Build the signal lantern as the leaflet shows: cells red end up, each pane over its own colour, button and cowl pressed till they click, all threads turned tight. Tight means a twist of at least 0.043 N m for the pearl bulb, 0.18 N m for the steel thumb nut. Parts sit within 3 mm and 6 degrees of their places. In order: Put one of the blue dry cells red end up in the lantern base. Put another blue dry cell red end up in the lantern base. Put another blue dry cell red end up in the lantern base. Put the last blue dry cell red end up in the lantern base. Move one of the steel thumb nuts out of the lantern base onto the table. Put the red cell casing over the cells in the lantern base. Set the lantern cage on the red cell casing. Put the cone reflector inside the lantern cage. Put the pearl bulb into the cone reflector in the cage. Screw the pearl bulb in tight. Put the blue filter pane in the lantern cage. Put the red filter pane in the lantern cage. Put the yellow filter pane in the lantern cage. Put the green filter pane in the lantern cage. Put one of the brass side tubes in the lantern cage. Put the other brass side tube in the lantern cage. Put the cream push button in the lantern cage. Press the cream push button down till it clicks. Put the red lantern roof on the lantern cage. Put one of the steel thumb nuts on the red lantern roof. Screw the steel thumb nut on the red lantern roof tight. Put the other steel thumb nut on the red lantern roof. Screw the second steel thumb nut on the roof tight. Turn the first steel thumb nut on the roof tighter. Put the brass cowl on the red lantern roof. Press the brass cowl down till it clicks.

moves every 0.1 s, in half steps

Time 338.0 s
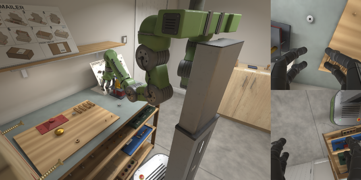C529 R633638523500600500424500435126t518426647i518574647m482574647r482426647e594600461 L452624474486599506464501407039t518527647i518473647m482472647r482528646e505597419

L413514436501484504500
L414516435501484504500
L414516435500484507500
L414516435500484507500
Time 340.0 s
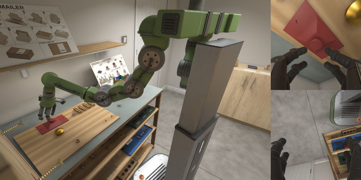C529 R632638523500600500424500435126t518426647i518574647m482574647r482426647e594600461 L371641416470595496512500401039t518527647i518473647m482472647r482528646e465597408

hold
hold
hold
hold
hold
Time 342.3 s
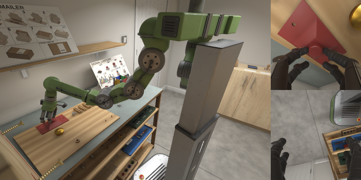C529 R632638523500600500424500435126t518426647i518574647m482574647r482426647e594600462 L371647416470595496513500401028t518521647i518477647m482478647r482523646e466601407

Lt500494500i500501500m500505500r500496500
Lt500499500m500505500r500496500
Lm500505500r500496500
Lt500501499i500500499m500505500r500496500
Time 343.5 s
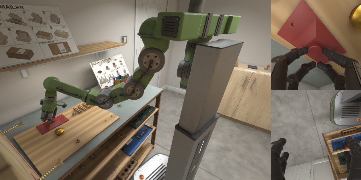C529 R632638523500600500424500435126t518426647i518574647m482574647r482426647e594600462 L371647416470595496513500401029t518520646i518476646m482494647r482510646e466601407

Lr500496500
Lr500495500
Li500501500m500503499r500498499
Lt500493498i500510498m500512495r500490495
Lt500490497i500514496m500516492r500487493
hold
L502498499t500491497i500513496r500486494
Lt500491497m500515493
Lt500490497i500514496m500516492r500485493
hold
Lt500489496i500516495m500517491r500484492
L502490499m500518491r500483492
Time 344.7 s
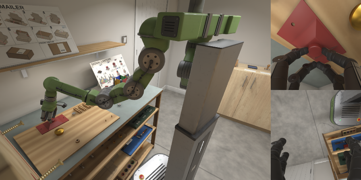C529 R632638523500600500424500435126t518426647i518574647m482574647r482426647e594600462 L371647416470595496513500401025t518518646i518478646m482497647r482507646e466601407

L504482502i500517494m500518490
L510472510t500488495i500519493m500520489r500481490
L523468523t500486495i500521493m500521488r500479489
L543462545500498497500t500485494i500522492m500523487r500478488
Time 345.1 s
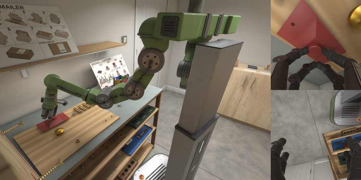C529 R632638523500600500424500435126t518426647i518574647m482574647r482426647e594600462 L373643418470595496512500401024t518518646i518478646m482497647r482507646e467601408

L559458563t500483493i500525490m500526484r500475486
L567456574500498497500t500481491i500527488m500528482r500473484
L571456579t500480491i500528487r500472483
L572454581499500496500m500529481
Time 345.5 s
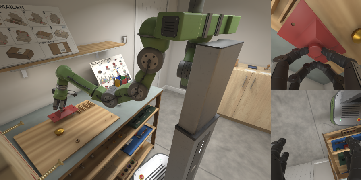C529 R632638523500600500424500435126t518426647i518574647m482574647r482426647e594600462 L386635432471596496514500401024t518518646i518478646m482497646r482507646e473602414

L573454578501498494500
L571456579501498494500
L571456579501498494500
L571454579
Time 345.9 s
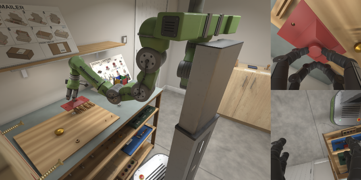C529 R632638523500600500424500435126t518426647i518574647m482574647r482426647e594600462 L400626448473596496515500401024t518518646i518478646m482497646r482507646e479600420

L571454579502498496500
L572456581501498494500
L572456581501498494500
L573456578501500494500
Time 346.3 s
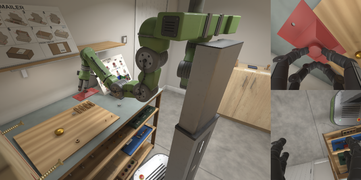C529 R632638523500600500424500435126t518426647i518574647m482574647r482426647e594600462 L415618464476597496516500401024t518518646i518478646m482497646r482507646e484595427

L573456578502500496500
L573456578502500496500
L571458576502498496500
L573460575
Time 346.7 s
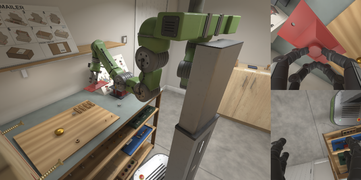C529 R633638523500600500424500435126t518426647i518574647m482574647r482426647e594600462 L429609481478597496517500401024t518518646i518478646m482497646r482507646e489585433

L574462577
L579468576500500500500
L582474573500500503500
L587482570499500506500
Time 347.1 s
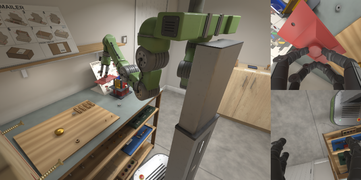C529 R633638523500600500424500435126t518426647i518574647m482574647r482426647e594600462 L445603496477597495517499402023t518518646i518478646m482497646r482507646e496577440

L590486567499500508500
L593492562499500508500
L597494557500498507500
L603496545500498507500
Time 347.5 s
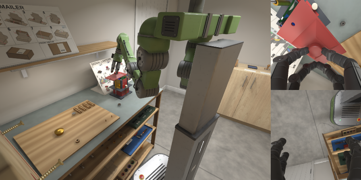C529 R633638523500600500424500435126t518426647i518574647m482574647r482426647e594600462 L464601510471596494518499402023t518518646i518478646m482497646r482507646e505574447

L604496531
L599496514
L588494503
L567494499
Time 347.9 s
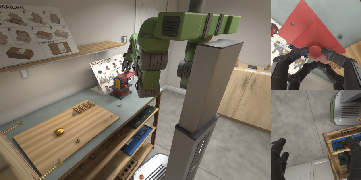C529 R633638524500600500424500435126t518426647i518574647m482574647r482426647e594600462 L485601514469595494518500402023t518518646i518478646m482497646r482507646e514570447

L546494497
L523496497
L508498497
hold
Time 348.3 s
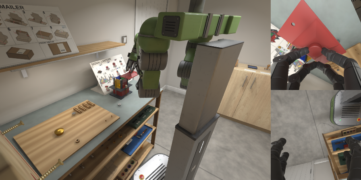C529 R633638523500600500424500435126t518426647i518574647m482574647r482426647e594600462 L491600514469595494518500402023t518518646i518478646m482497646r482507646e517569446

hold
hold
hold
L499498496
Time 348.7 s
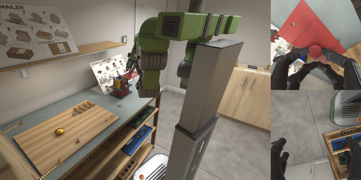C529 R633638523500600500424500435126t518426647i518574647m482574647r482426647e594600462 L491600514470595494518500402023t518518646i518478646m482497646r482507646e517569446

L498498494
hold
hold
L499496496
hold
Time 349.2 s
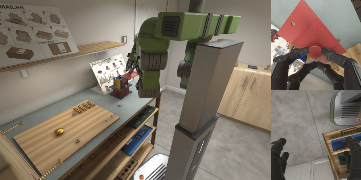C529 R633638523500600500424500435126t518426647i518574647m482574647r482426647e594600462 L491600514470595494518500402023t518518646i518478646m482497646r482507646e517569446

L492498499
L472500506
L454502513
L442504517e476502521
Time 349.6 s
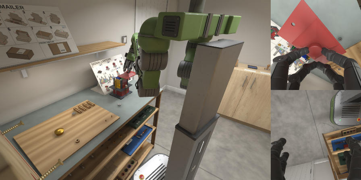C529 R633638523500600500424500435126t518426647i518574647m482574647r482426647e594600462 L484601516470595494519500402023t518518646i518478646m482497646r482507646e514569448

L438504518501500502500e473498521
L439504516e473498521
L445504514e475500520
L457502510e479496516
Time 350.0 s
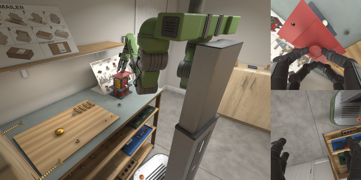C529 R633638524500600500424500435126t518426647i518574647m482574647r482426647e594600462 L472602520469595494519500402023t518518646i518478646m482497646r482507646e509569453

L472502506e487494510
hold
L498498497
hold
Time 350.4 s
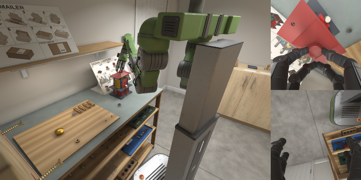C529 R633638523500600500424500435126t518426647i518574647m482574647r482426647e594600462 L470603521469595494519500402023t518518646i518478646m482497646r482507646e507568454

hold
L500500497
L500504497
L500508497
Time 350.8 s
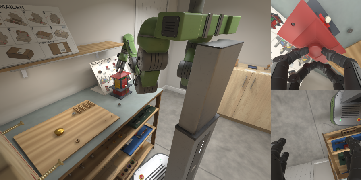C529 R633638523500600500424500435126t518426647i518574647m482574647r482426647e594600462 L470604521469595494519500402023t518518646i518478646m482497646r482507646e507569454

L500510497500498503500
L500508497
L500508497500500500500
L500508497
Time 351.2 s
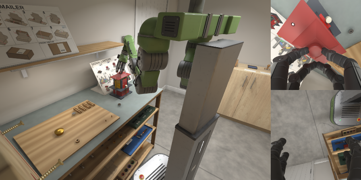C529 R633638523500600500424500435126t518426647i518574647m482574647r482426647e594600462 L470606521468595494519500402023t518518646i518478646m482497646r482507646e507570454

L500510497
L500508497
L500508497
L499508496
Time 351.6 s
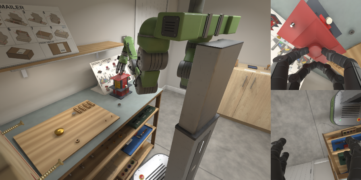C529 R633638523500600500424500435126t518426647i518574647m482574647r482426647e594600462 L470608521468595494519500402023t518518646i518478646m482497646r482507646e507572454

L499508496
L500506497
L500502497
hold
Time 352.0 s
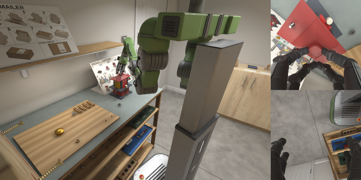C529 R633638523500600500424500435126t518426647i518574647m482574647r482426647e594600462 L470609521468595494519500402026t518519646i518477646m482496647r482508647e507573453

hold
Lt500489496i500517494m500517491r500483492
Lt500499500i500502500m500502500r500498500
Lt500501500i500499500m500499500r500501500
Lt500501500i500499500m500499500r500501500
Lt500502500i500499500m500499499r500502499
Lt500502500i500498500m500498499r500502499
Lt500509500i500492500m500489499r500511500
Lt500512500i500488500m500482500r500516500
Lt500512499i500487500m500481500
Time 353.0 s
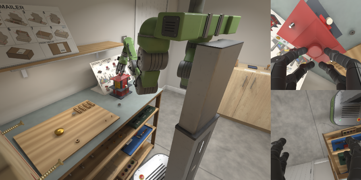C529 R633638523500600500424500435126t518426647i518574647m482574647r482426647e594600462 L470609521468595494519500402040t518527646i518472646m482487646r482517646e507573453

Lt500503500i500489500
L500496497t500496500i500498500
L500486497t500494500i500504500
L504476495t500495500i500507500
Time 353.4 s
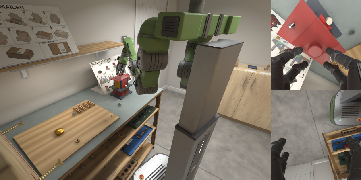C529 R633638524500600500424500435126t518426647i518574647m482574647r482426647e594600462 L470609521468595494519500402049t518528646i518464646m482474646r482526646e507573453

L511472489501500502500i500508500
L523478477500500503500i500507500
L538490463499502506500
L545508450498502507500
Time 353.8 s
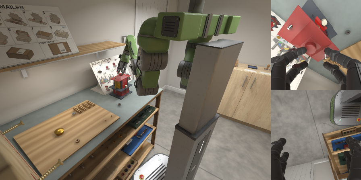C529 R633638524500600500424500435126t518426647i518574647m482574647r482426647e594600462 L474605517466594494518501402038t518526646i518472646m482474646r482526646e510571449

L549530439497500510500
Re500498500 L547546431497500510500e531554436
L540558424497500510500
L526566419
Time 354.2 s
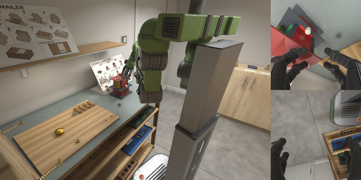C529 R633638523500600500424500435126t518426647i518574647m482574647r482426647e594600462 L484613504460591494517501402037t518526646i518473646m482474646r482526646e517582436

L508570418499498498500
L492572421500494493500
L475574426500492490500
L463576432501494489500
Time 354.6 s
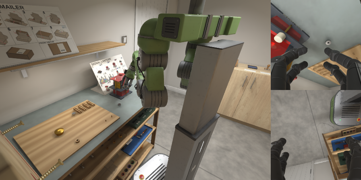C529 R633638523500600500424500435126t518426647i518574647m482574647r482426647e594600462 L483628489463593493520501402037t518526646i518473646m482474646r482526646e517593421

L456576436501494489500
L455570441501494492500
L458562449501496492500
L468552462501496494500
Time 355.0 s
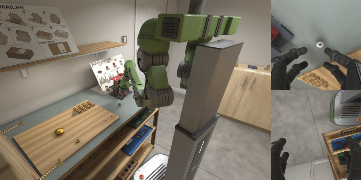C529 R633638523500600500424500435126t518426647i518574647m482574647r482426647e594600462 L474642477470595493524500403037t518526646i518473646m482474646r482526646e517602411

L480542475
L490528487
L496512495500500500500e501500494
hold
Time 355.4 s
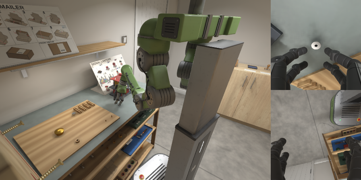C529 R633638523500600500424500435126t518426647i518574647m482574647r482426647e594600461 L471649474472596493525500403037t518526646i518473646m482474646r482526646e517605409

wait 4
L500498500
hold
L500500500
hold
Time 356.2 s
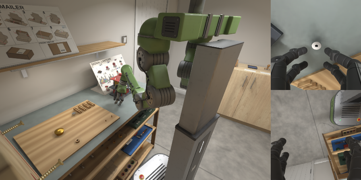C529 R633638523500600500424500435126t518426647i518574647m482574647r482426647e594600461 L471649474472596493525500403037t518526646i518473646m482474646r482526646e517605409

hold
L499512496i500501500m500501500
L499526496502500499500t500498499i500504499m500504499r500496499
L499530496t500500501i500501500m500501500r500499500
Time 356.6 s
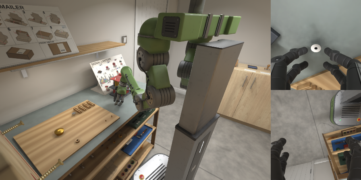C529 R633638523500600500424500435126t518426647i518574647m482574647r482426647e594600461 L471652474472596493525500403034t518525646i518475646m482475646r482525646e517606408

L499524498t500498500i500503500m500504500r500496500
L500514500t500501501i500499501m500499501r500502501
hold
L500500497m500498500
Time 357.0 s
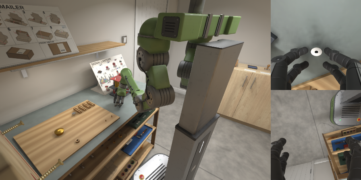C529 R633638523500600500424500435126t518426647i518574647m482574647r482426647e594600461 L470655474472596493525500403035t518525647i518475646m482476647r482525647e517608408

Lr500501500
Lt500497500i500503500m500503500r500497500
Lt500495500i500505500m500505500r500495500
Lt500495500r500495500
Lt500495500i500505500m500505500r500495500
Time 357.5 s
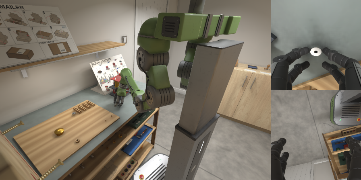C529 R633638523500600500424500435126t518426647i518574647m482574647r482426647e594600461 L470655474472596493525500403027t518521647i518478647m482479647r482522647e518608408

Lt500495500i500505500m500505500r500495500
Lt500495500i500505500m500505500r500495500
Lt500500499i500500499m500505500r500495500
Lt500500499i500500499m500505500r500495500
